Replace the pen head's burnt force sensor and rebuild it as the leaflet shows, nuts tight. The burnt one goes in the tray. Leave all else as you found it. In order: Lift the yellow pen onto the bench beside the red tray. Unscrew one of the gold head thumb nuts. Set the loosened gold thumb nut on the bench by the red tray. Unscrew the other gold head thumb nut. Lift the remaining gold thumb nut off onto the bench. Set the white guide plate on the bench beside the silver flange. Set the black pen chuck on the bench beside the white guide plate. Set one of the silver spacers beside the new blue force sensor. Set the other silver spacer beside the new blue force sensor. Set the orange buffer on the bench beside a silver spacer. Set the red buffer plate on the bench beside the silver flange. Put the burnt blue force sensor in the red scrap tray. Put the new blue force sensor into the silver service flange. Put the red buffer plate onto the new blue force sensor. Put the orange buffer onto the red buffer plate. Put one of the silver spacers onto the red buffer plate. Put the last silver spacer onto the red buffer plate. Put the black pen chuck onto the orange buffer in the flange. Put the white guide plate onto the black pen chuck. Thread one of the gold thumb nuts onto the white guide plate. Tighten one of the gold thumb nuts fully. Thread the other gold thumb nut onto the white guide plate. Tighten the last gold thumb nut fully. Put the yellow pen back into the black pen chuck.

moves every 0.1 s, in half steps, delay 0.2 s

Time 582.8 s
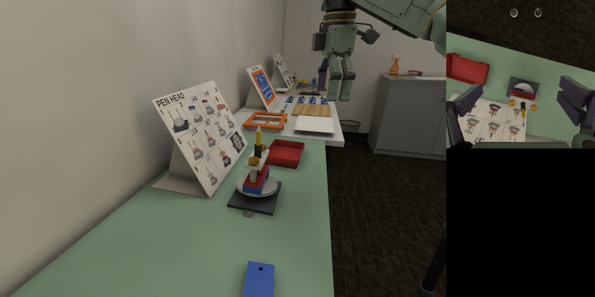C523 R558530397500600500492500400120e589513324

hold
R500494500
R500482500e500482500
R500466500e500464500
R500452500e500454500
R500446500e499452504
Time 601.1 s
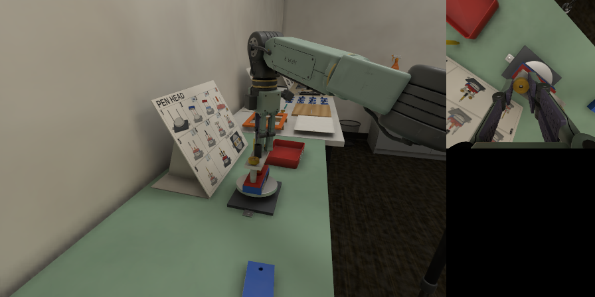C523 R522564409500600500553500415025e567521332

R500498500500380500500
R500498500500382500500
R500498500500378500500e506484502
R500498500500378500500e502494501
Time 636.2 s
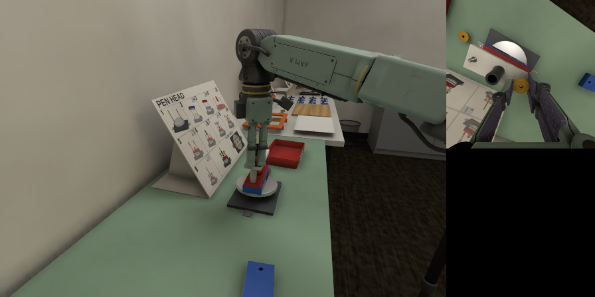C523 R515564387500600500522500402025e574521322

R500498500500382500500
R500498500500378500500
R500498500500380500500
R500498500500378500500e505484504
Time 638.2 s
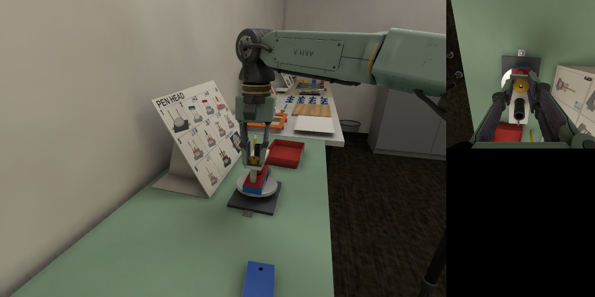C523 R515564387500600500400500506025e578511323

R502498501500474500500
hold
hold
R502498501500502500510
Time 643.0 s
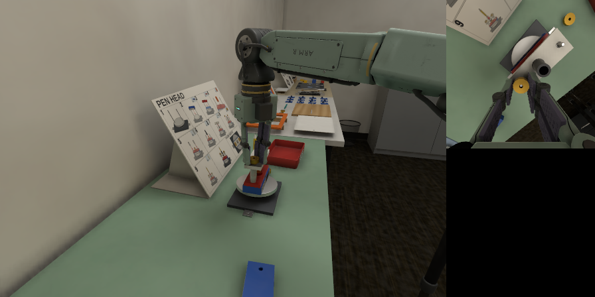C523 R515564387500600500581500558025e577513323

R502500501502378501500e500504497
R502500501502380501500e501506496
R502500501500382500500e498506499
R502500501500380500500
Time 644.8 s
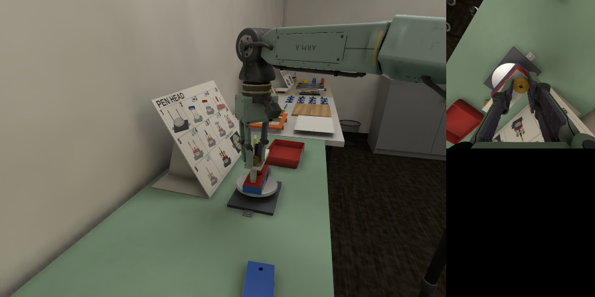C523 R515564387500600500407500463025e579509324

hold
hold
R500498500500508500500
R500500500500550500500
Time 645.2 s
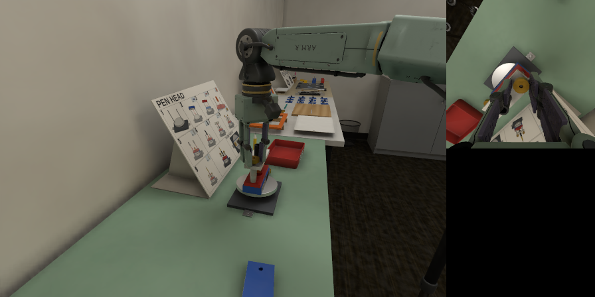C523 R515564387500600500407500463031e579509324

R500500500500596500500
R500500500500614500500
R500500500500622500500
R500500500500620500500e486536495
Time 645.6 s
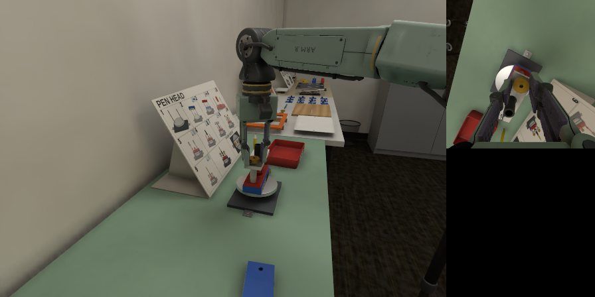C523 R515564387500600500400500498031e578512323

R498500499500618500500
R498502499500620500500
R500502500500620500500
R500500500499620502500
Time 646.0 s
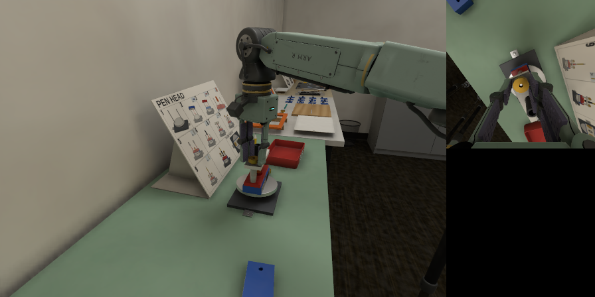C523 R515564387500600500445500584031e575520322

R498500499499620502500e500500500
R499500502500620500500
R500500500500618500500
R500500500500620500500e502494501
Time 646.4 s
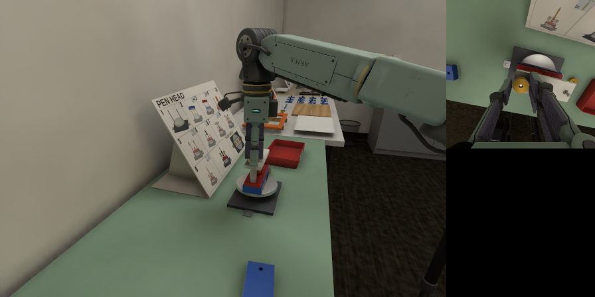C523 R515564387500600500521500598031e574522321

R499500502500620500500
R499498502500618500500e498502503
R499502502500620500500e502492501
R500500500500622500500
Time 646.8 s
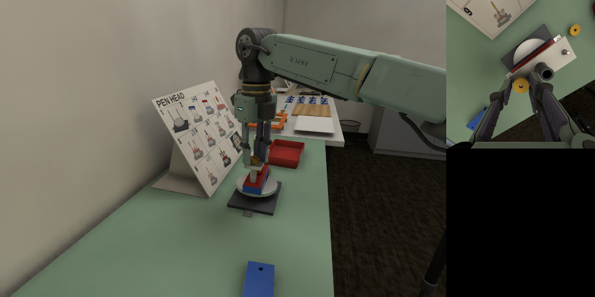C523 R515564387500600500594500535031e574523322

R502498501499622502500
R500500500500622500500e502496501
R500502500498618499500
R502500501500620500500
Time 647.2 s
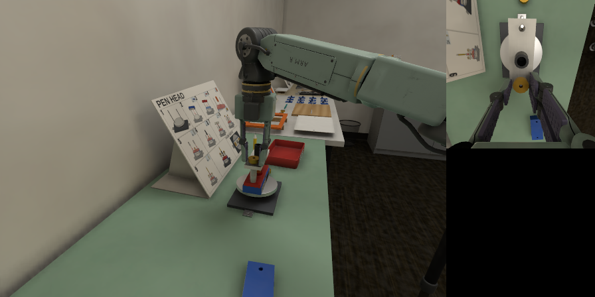C523 R515564388500600500586501448031e574523322

R502500501500612500469e503492500
R500500500500570500500
Re504486501
hold
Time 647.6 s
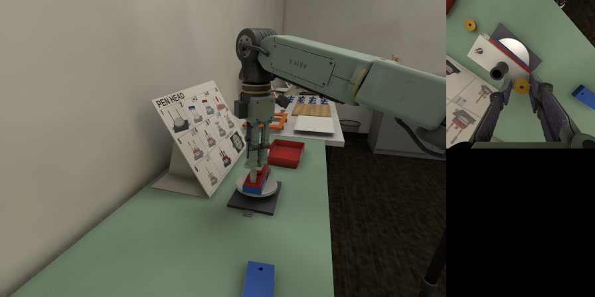C523 R515564388500600500526500403030e574523322

R500500500500500500500
hold
R499500502500492500500
R499500502500450500500
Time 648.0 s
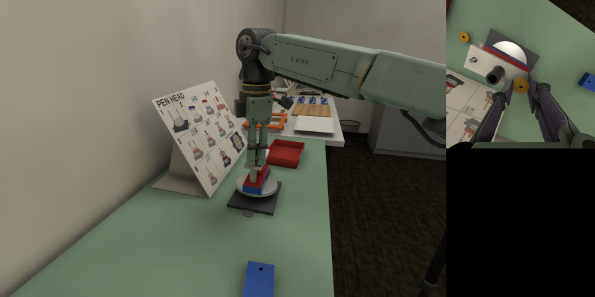C523 R515564387500600500515500401025e574521322

R499500502500404500500
R500500500500384500500
R500500500500380500500
R500500500500378500500
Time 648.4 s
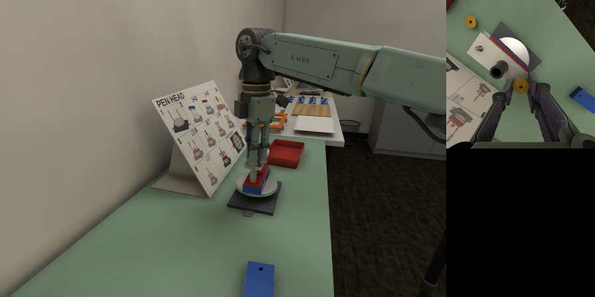C523 R515564387500600500558500418025e576518322

R500500500500382500500e506482502
R500500500500380500500e503494500
R500500500500378500500e503496500
R500500500500380500500e501502498
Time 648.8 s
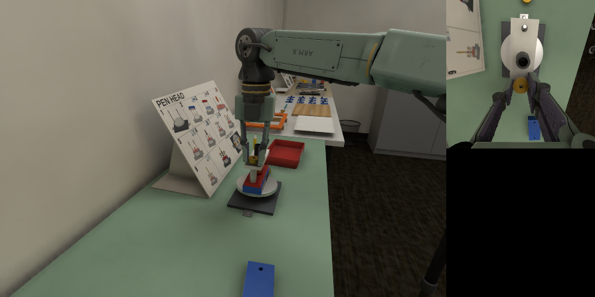C523 R515564387500600500600500495025e577514323

R500500500500382500500
R501500498500382500500e501500498
R501500498500382500500e498504499
R503500500500380500500e501500498
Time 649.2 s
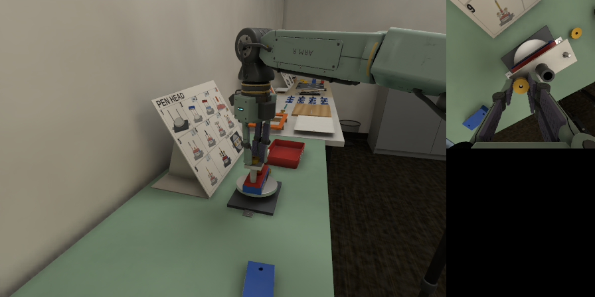C523 R515564387500600500566500575025e577513323

R503500500500378500500e501500498
R502500501500382500500e502496501
R502500501500380500500e500500500
R502500501500382500500e500500500
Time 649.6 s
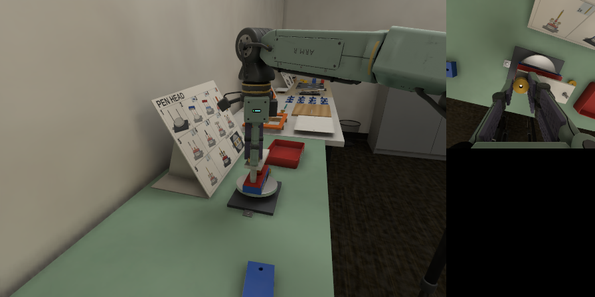C523 R515564387500600500494500600025e577513323

R502500501500380500500e497508498
R502500501500382500500
R502500501500380500500e500500500
R502500501500378500500e500502500
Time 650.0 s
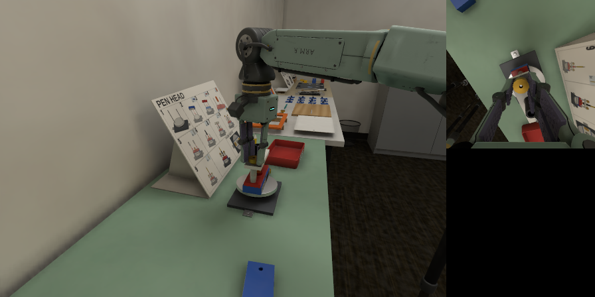C523 R515564387500600500412500548025e577513323

R500500503500386500500
R500500503500430500500
hold
hold
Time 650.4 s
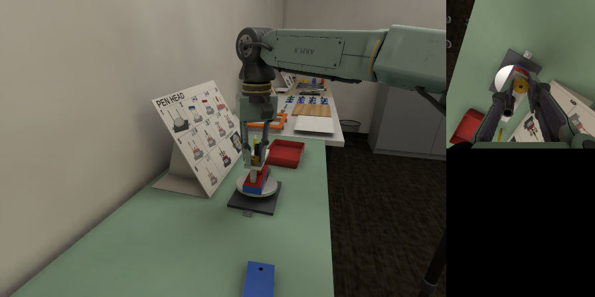C523 R515564387500600500406500467025e578511323

hold
R502500501500500500510
R502500501500500500506
hold
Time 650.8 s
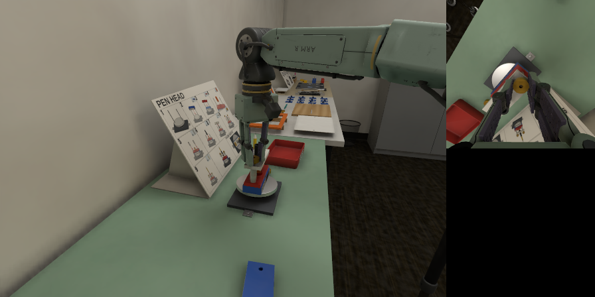C523 R515564387500600500407500463026e578511323

hold
R498500499500528500500
R498500499500576500500
R500500500500608500500e488534493
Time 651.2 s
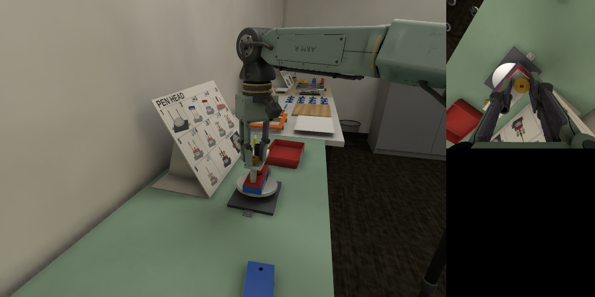C523 R515564387500600500404500471031e578511323

R500500500500616500500
R498500499500618500500
R498500499500622500500
R500500500500620500500
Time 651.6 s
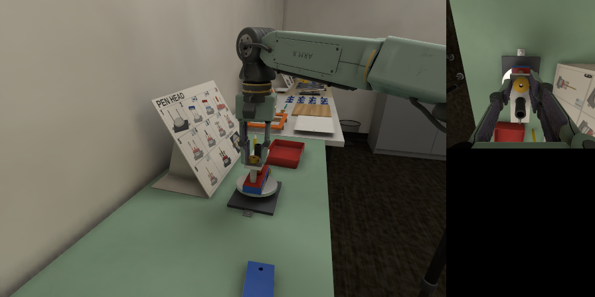C523 R515564387500600500409500542031e576516322

R498500499499618502500
R500500500500618500500e497506500
R500502500498622499500
R498500499500620500500
